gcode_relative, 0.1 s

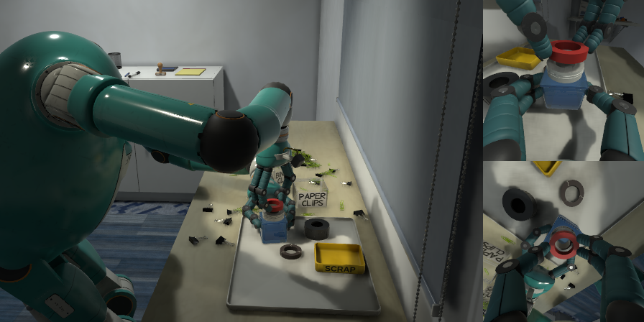R 454 -229 100, -1 0 -100, -90 -44 1, 39, tips 0 -29 145, 12 27 146, -12 28 146. L 457 -216 38, -16 -95 -26, -99 16 1, 51, tips 0 35 145, 12 -33 146, -12 -33 146. Base. Camera 129 -1133 558, 25 90 -35, 96 -27 -2

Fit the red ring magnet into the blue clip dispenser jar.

T1 G91 G1 X0.3 Y0.1 Z-1.8 A0.0 B0.0 C0.0 S24.8
T2 G91 G1 X0.0 Y0.0 Z0.0 A0.0 B0.0 C0.0 S36.7
